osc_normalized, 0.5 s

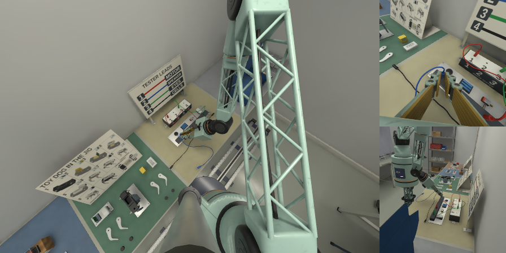R 222 491 90, -37 54 -76, 82 57 0, 11. Base. Head 42 66. Camera 24 250 940, 30 27 -91, 67 -74 0

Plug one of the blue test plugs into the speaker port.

[-0.003, 0.002, -0.081, -0.018, 0.021, 0.000, 1.00, 0.000, 0.000, 0.000, 0.000, 0.000]
